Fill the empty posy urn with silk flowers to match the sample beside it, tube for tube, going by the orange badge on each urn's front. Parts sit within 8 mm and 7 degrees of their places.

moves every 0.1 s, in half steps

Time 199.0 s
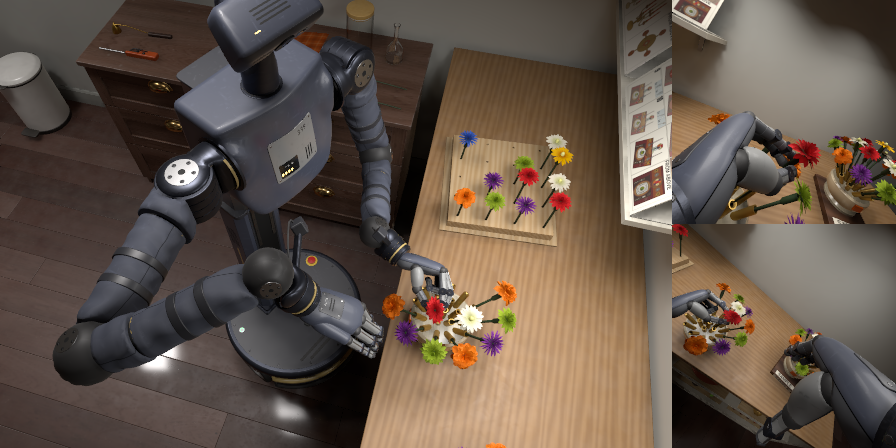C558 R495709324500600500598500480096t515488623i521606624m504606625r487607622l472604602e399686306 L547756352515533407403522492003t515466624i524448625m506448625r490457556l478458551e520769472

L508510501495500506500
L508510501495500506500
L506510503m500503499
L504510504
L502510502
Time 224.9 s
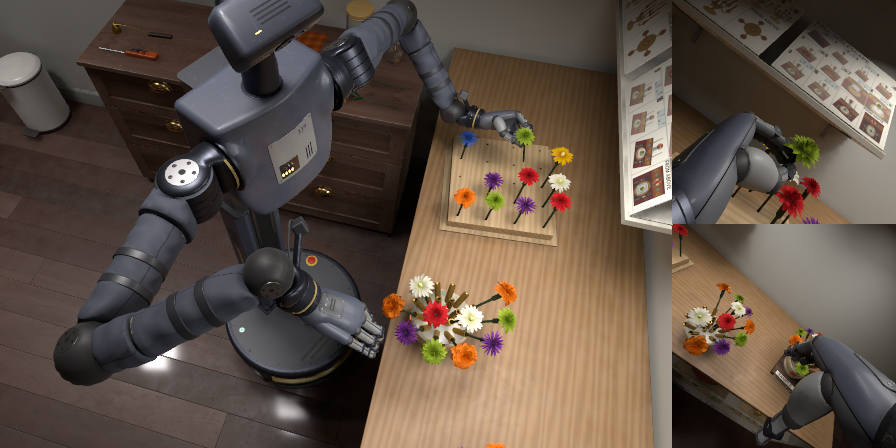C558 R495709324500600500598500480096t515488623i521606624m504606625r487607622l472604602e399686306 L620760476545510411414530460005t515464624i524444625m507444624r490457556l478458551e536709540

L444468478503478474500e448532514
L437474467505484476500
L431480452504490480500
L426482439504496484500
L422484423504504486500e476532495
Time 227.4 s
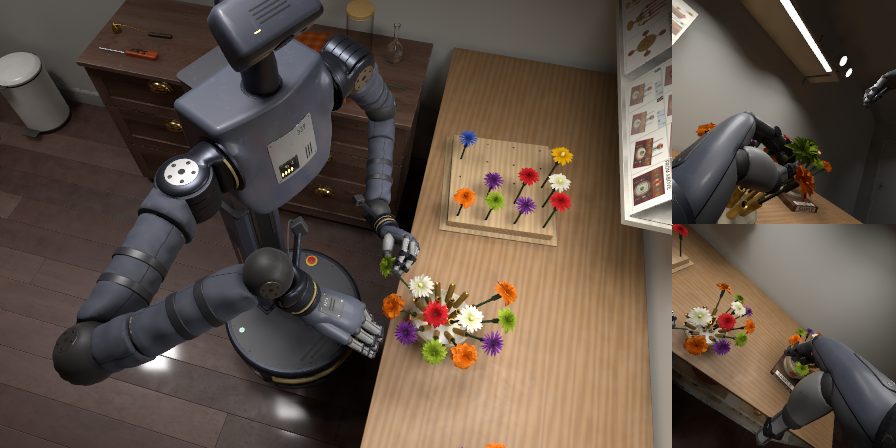C558 R495709324500600500598500480096t515488623i521606624m504606625r487607622l472604602e399686306 L526767381479504402425564519003t515464624i524445625m506445624r490457556l478458551e525758507

L489522493498502500500
L498512496
hold
L502500500
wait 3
L502500500
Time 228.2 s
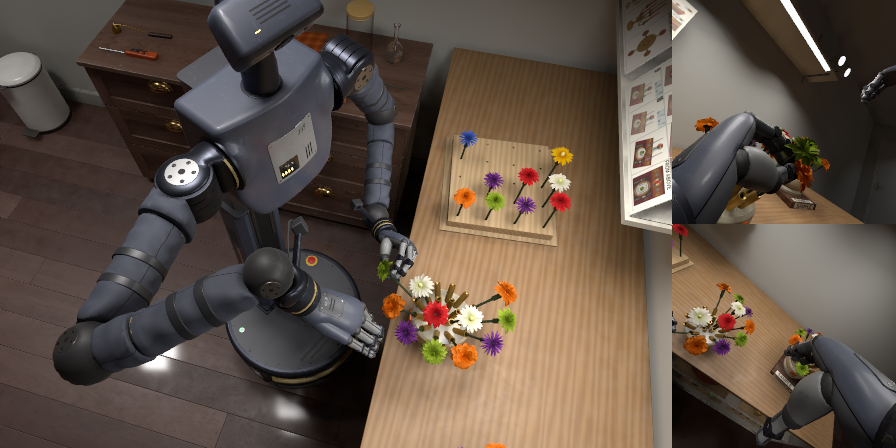C558 R495709324500600500598500480096t515488623i521606624m504606625r487607622l472604602e399686306 L526770380479504402425564519003t515464624i524445625m506445624r490457556l478458551e525759505

L506504499502502502500
L510506499502502504500
L510506499
L508508497500500502500
L506508497
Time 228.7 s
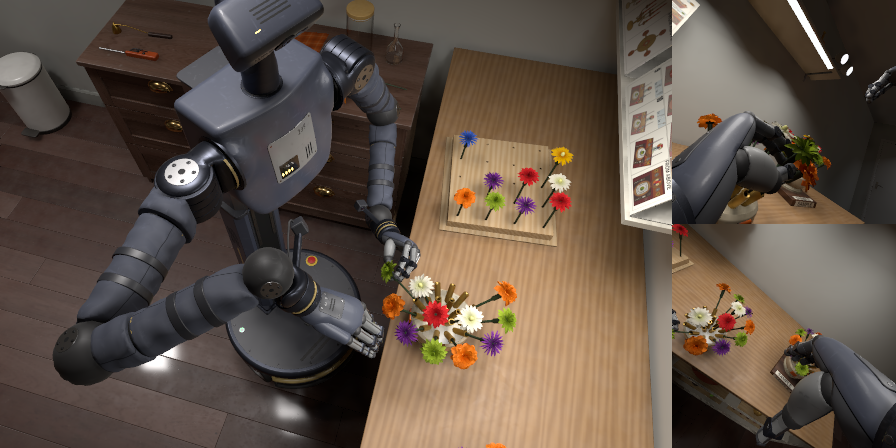C558 R495709324500600500598500480096t515488623i521606624m504606625r487607622l472604602e399686306 L528771380478504403424562520003t515464624i524445625m506445624r490457556l478458551e526759504

L506508497
L506508499
L506510499
L506510497
L506508497
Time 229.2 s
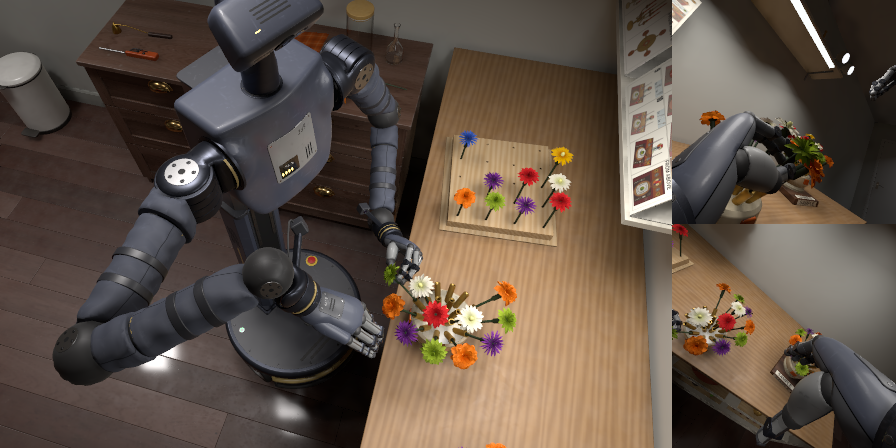C558 R495709324500600500598500480096t515488623i521606624m504606625r487607622l472604602e399686306 L530774379478503403424562520003t515464624i524445625m506445624r490457556l478458551e527759502

L506508497
L506510497
L506510497
L506508499
L506508499
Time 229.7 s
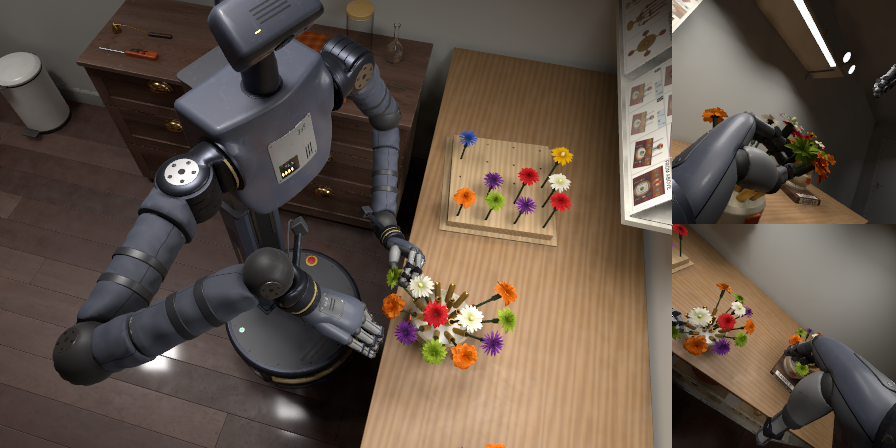C558 R495709324500600500598500480096t515488623i521606624m504606625r487607622l472604602e399686306 L532776379478504403424562520003t515464624i524445625m506445624r490457556l478458551e528760501

L506510497
L506510497
L506510497
L506506499
hold
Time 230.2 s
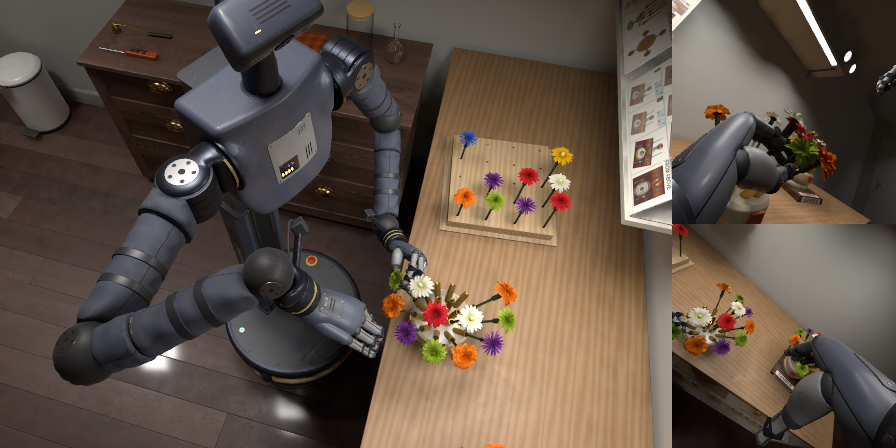C558 R495709324500600500598500480096t515488623i521606624m504606625r487607622l472604602e399686306 L533778378478504403424562520003t515464624i524445625m506445624r490457556l478458551e528760499

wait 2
Lt501496499i499503499m500502499
Lt500501500i500499500m500499500
Lt500502500i500498500m500498500
Lt500503500i500497500m500497500
Lt500503500i500496500m500496500
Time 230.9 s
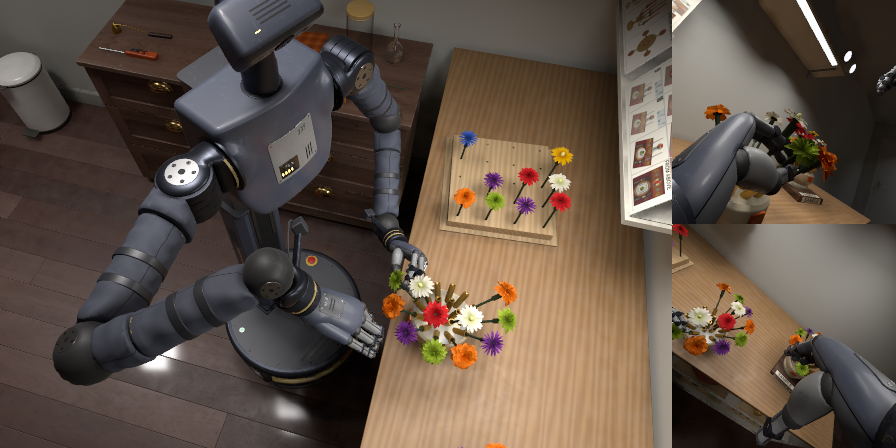C558 R495709324500600500598500480096t515488623i521606624m504606625r487607622l472604602e399686306 L533778378478504403424562520008t514466624i524443625m506443624r490457556l478458551e529760499

Lt500505500i500494500m500493500r500501502l501501502
Li500494500r500501503l500501503
Lt501503500m500495501r500500505l500501503
Lt501502500i500498501r500500505l501502505
Li500498501m500498501r500501503l501501503
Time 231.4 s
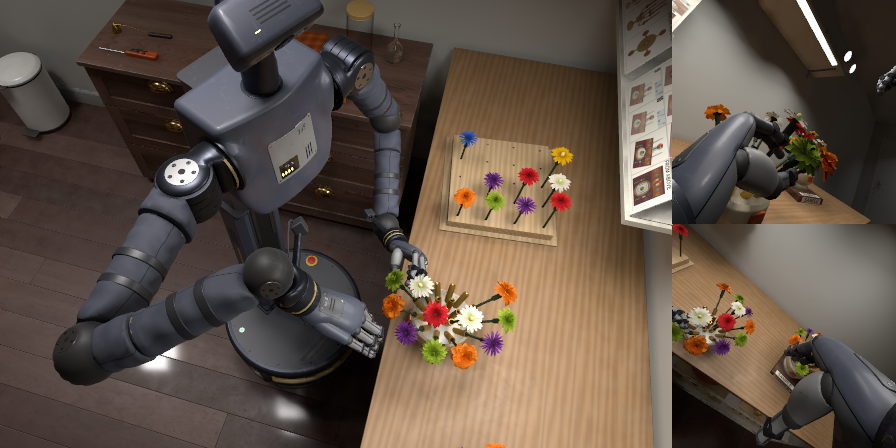C558 R495709324500600500598500480096t515488623i521606624m504606625r487607622l472604602e399686306 L533778378478504403424562520020t515471624i524436625m506436625r490458561l478459554e529760499

L502502504t500504500i500496500m500496500r500500502l500500503
L507504513r500500502l500500502
L513506530502498500500
L517506546r500500502
L518502554502498500500l500500501
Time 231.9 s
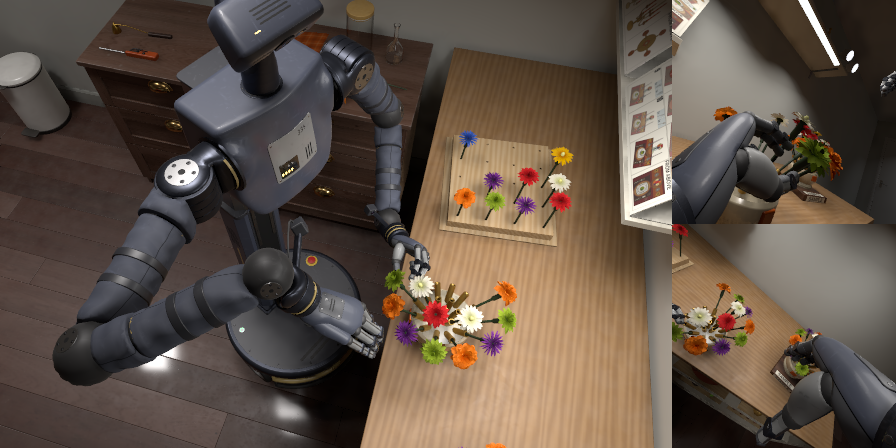C558 R495709324500600500598500480096t515488623i521606624m504606625r487607622l472604602e399686306 L536779384479505402424562520028t515475624i524432625m506432625r490458564l478460558e530758503

L520500555502496500500r500501501
L526494551500490504500r500501501
L535484548497482508500
L545474549496474514500r500501501l501501501e486482539
L553466550494466517500e477482540
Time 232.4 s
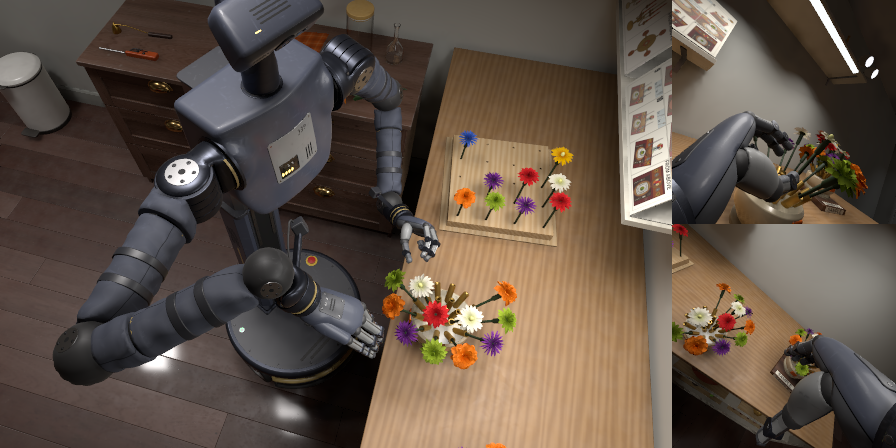C558 R495709324500600500598500480096t515488623i521606624m504606625r487607622l472604602e399686306 L543777396488504401420558512028t515475624i524432625m506432625r490459565l478460559e529752514

L560462557494460519500e469484539
L563460564492456521500
L565464570492456521500
L564468578492456519500
L563474584492454519500
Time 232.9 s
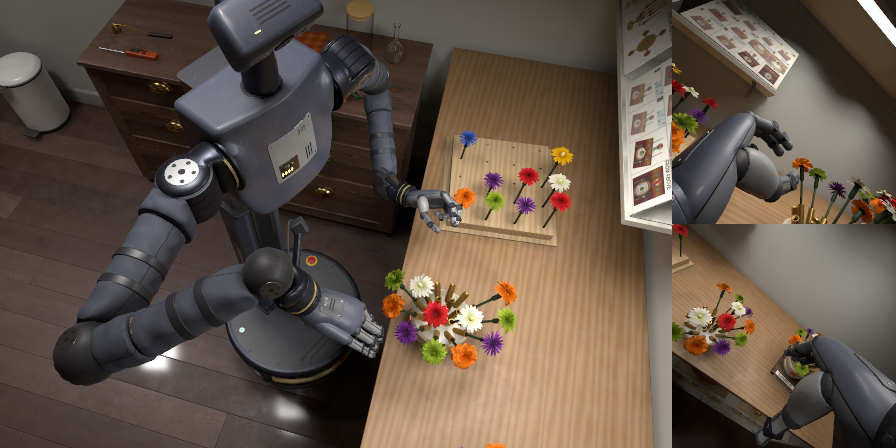C558 R495709324500600500598500480096t515488623i521606624m504606625r487607622l472604602e399686306 L563766415528499404413541473028t515475624i524432625m506432625r490460566l479461560e520746525

L560480589492454521500e469482529
L557486597492454519500e471480527
L557492603492454519500e471478525
L552504609490454517500e469482521
L544516610492454515500e468488516
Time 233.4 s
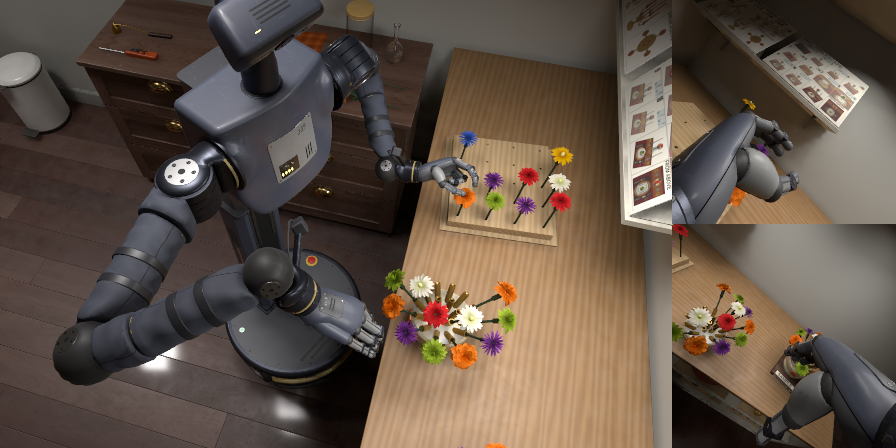C558 R495709324500600500598500480096t515488623i521606624m504606625r487607622l472604602e399686306 L579764443565500424426523437028t515475624i524432625m506432625r490460566l479461560e512740532

L537534601492456515500
L528554588494460513500
L522576573494464513500
L518590556496468514500
L512590536497472512500e481546458
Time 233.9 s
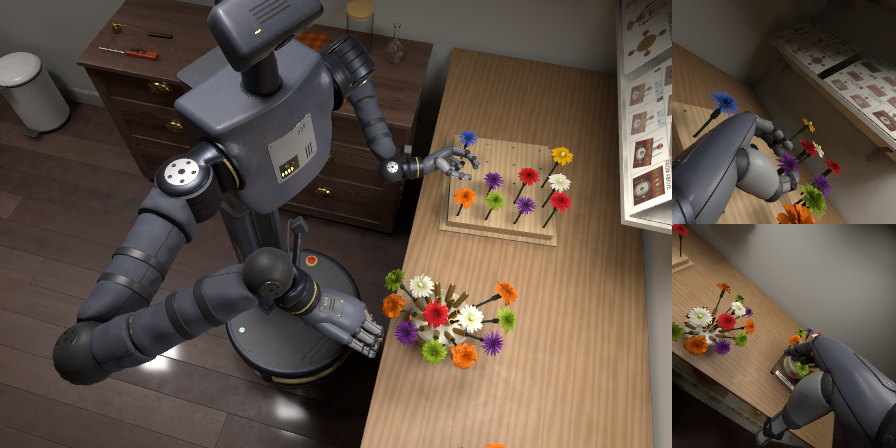C558 R495709324500600500598500480096t515488623i521606624m504606625r487607622l472604602e399686306 L587780466586507450449511415028t515475624i524432625m506432625r490460566l479461560e504745530

L508578517499478508500e489544454
L506558505499484506500e494536463
L504538500500490504500e495524473
L502520498
L500506500500498502500
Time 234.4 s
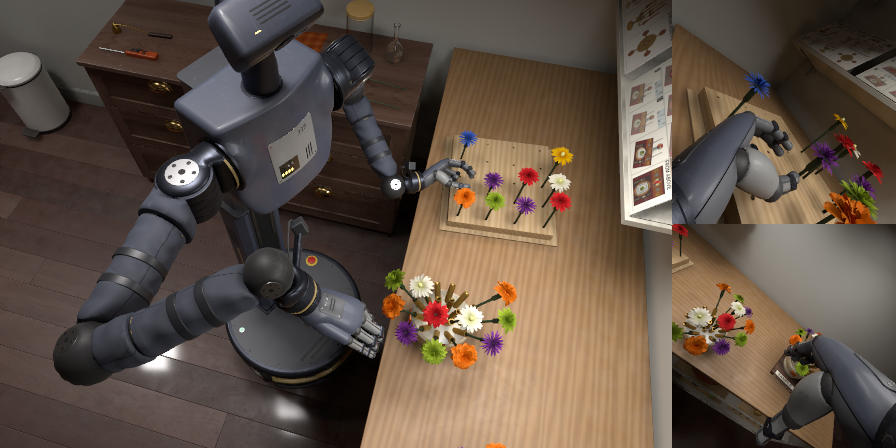C558 R495709324500600500598500480096t515488623i521606624m504606625r487607622l472604602e399686306 L589794468592510461460508409028t515475624i524432625m506432625r490460566l479461560e502753521

hold
hold
L502500498
L515500496
L527500493
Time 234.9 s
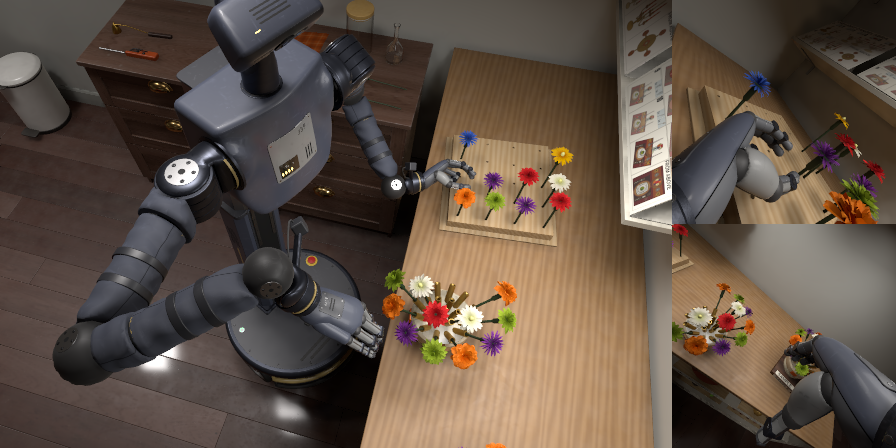C558 R495709324500600500598500480096t515488623i521606624m504606625r487607622l472604602e399686306 L590794468592511462461508408028t515475624i524432625m506432625r490460566l479461560e502753520

L540498488
L548498483500502500500
L546498481
L540498482
L528496487
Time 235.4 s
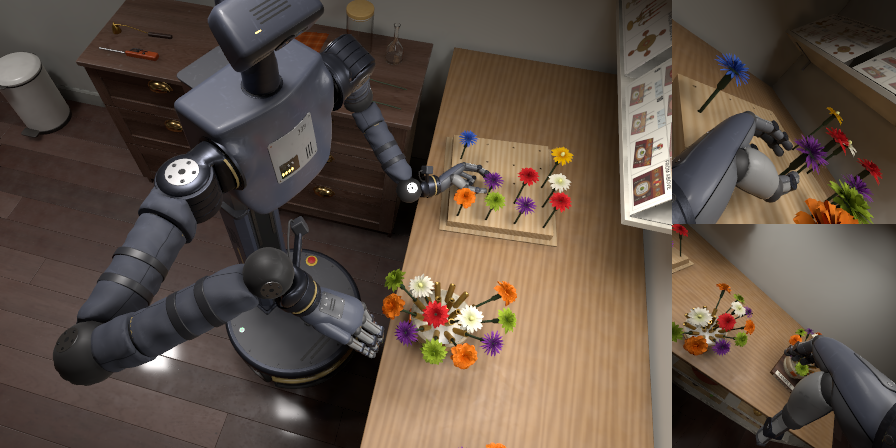C558 R495709324500600500598500480096t515488623i521606624m504606625r487607622l472604602e399686306 L601794464591511461460508409028t515475624i524432625m506432625r490460566l479461560e508756516

L517494492
hold
L502498498
hold
Lt500496500i500504500m500505500
hold
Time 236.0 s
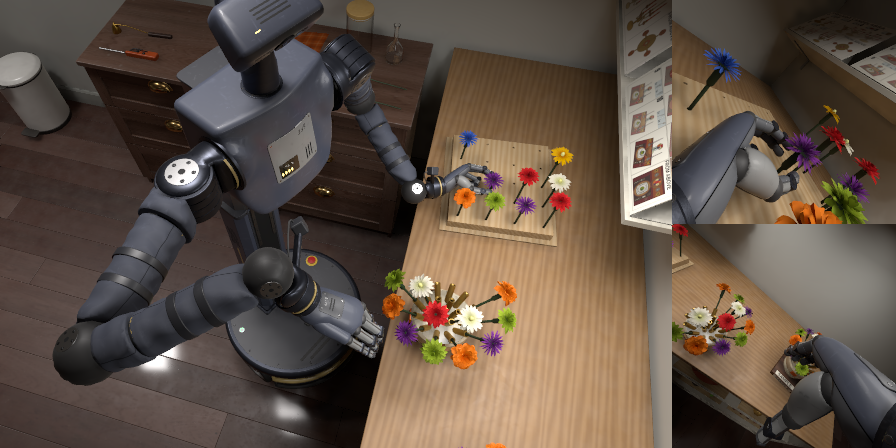C558 R495709324500600500598500480096t515488623i521606624m504606625r487607622l472604602e399686306 L604793463591511461460508409027t515474624i524433625m506433625r490460566l479461560e510757515

Lt500496500
Lt500497500i500504500m500505500
Lt500497500i500504500
Lt500497500i500504500m500505500
Lt500497500i500504500m500505500
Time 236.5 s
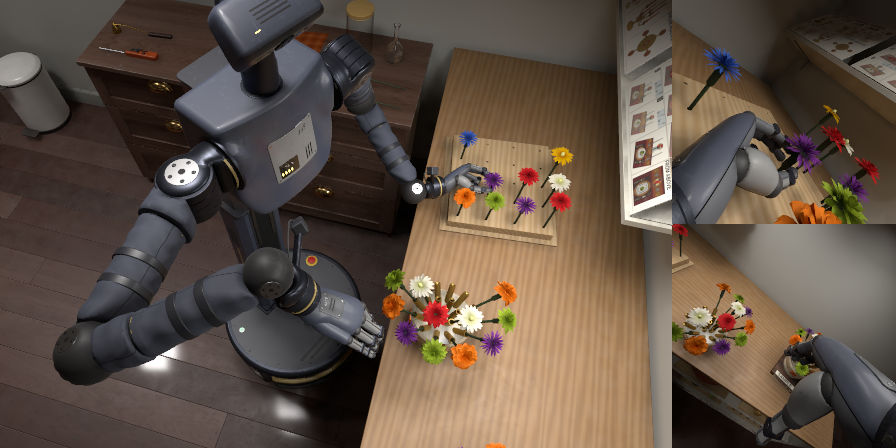C558 R495709324500600500598500480096t515488623i521606624m504606625r487607622l472604602e399686306 L604793463591511461460508409014t515469624i524439625m506440625r490460566l479461560e510757515

Lt500497500i500504500m500505500
Lt500496500i500504500m500505500
Lt500501500i500504500m501500500
hold
Lt500495498i499501499m500503498
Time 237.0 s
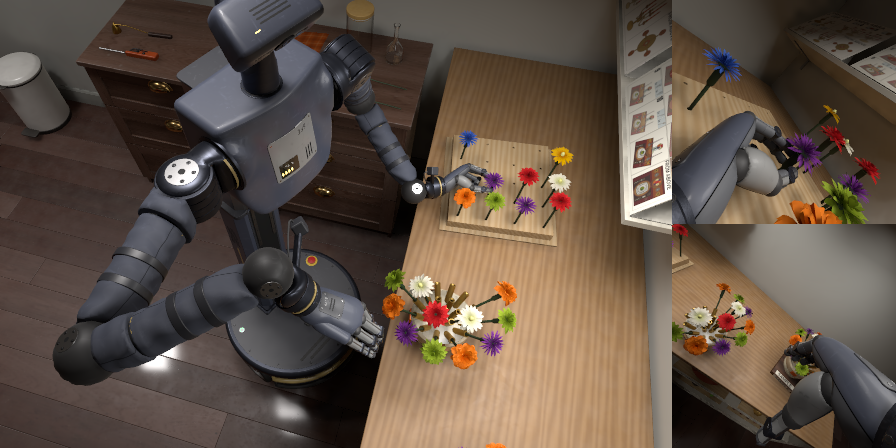C558 R495709324500600500598500480096t515488623i521606624m504606625r487607622l472604602e399686306 L604793463591511461460508409010t515469625i524444626m507443626r490460566l479461560e510757515

Lt501489497i499502499m499505498r500500498l500500498
Lt501486496i499503498m499506497r500500497l501500497
Lt501488497
Li499505498m500506497r500500497l501500497
Lr500500497
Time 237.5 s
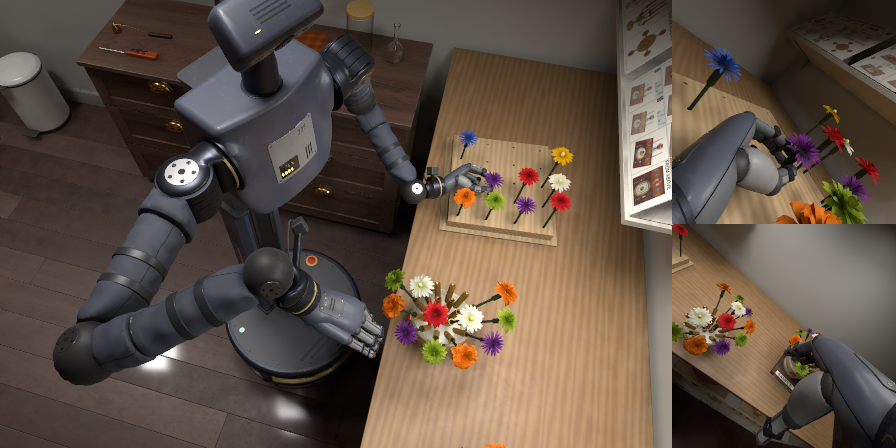C558 R495709324500600500598500480096t515488623i521606624m504606625r487607622l472604602e399686306 L604793463591511461460508409007t515466624i523443625m506444625r491460563l480461557e510757515

Ll500500497
Lr500500497
L500494500
L500484500r499499497l500499498e505494509
L498468500e506488517
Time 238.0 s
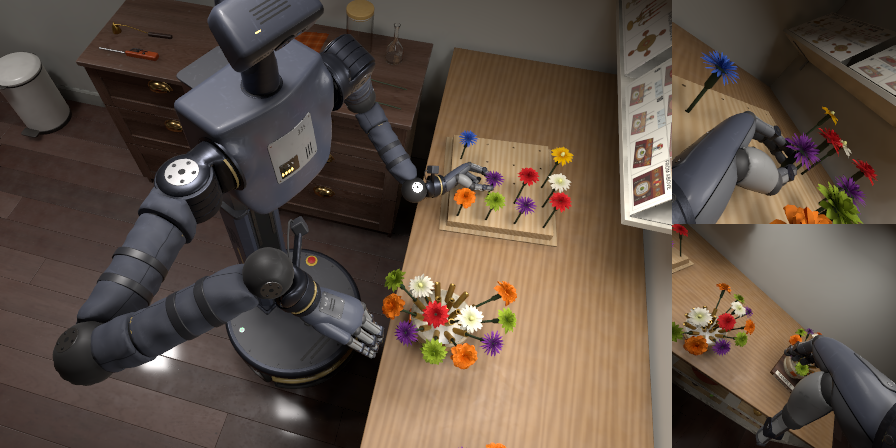C558 R495709324500600500598500480096t515488623i521606624m504606625r487607622l472604602e399686306 L604791463591511461460508409006t515465624i523444625m507445625r491460559l479461553e510756516

L498450500
L500432498
L504416496500504498500t500491497r500499499l500499499
L513402489498510496500
L523392478495518493500e534458538
